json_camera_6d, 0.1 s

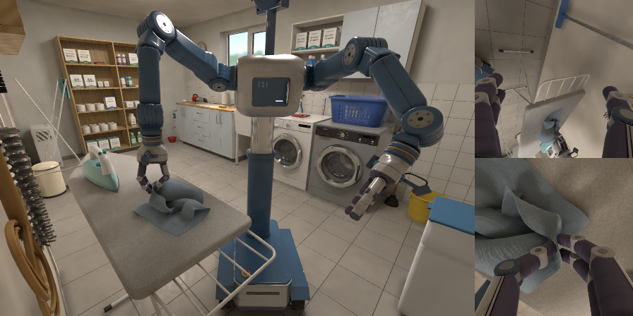R -274 97 720, -6 95 29, -99 -3 -13, 0, tips 0 -4 143, 12 12 148, -12 11 148. L 267 123 493, -58 81 8, -43 -22 -87, 126, tips 0 75 145, 12 -74 147, -12 -74 147. Camera 1296, 0 -94 -34
{"right": {"position": [-0.274, 0.097, 0.720], "rotation": [0.119, 0.300, -0.947, -0.991, -0.025, -0.132], "gripper": 0.000, "thumb": [0.000, -0.004, 0.143], "index": [0.012, 0.012, 0.148], "middle": [-0.012, 0.011, 0.148]}, "left": {"position": [0.267, 0.123, 0.493], "rotation": [0.692, 0.541, -0.478, -0.434, -0.217, -0.874], "gripper": 0.126, "thumb": [0.000, 0.075, 0.145], "index": [0.012, -0.074, 0.147], "middle": [-0.012, -0.074, 0.147]}}

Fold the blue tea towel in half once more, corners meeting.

{"right": {"position": [-0.275, 0.097, 0.720], "rotation": [0.119, 0.299, -0.947, -0.991, -0.026, -0.133], "gripper": 0.000, "thumb": [0.000, -0.003, 0.142], "index": [0.012, 0.009, 0.147], "middle": [-0.012, 0.008, 0.147]}, "left": {"position": [0.266, 0.123, 0.493], "rotation": [0.692, 0.542, -0.478, -0.434, -0.218, -0.874], "gripper": 0.126, "thumb": [0.000, 0.075, 0.145], "index": [0.012, -0.074, 0.147], "middle": [-0.012, -0.074, 0.147]}}
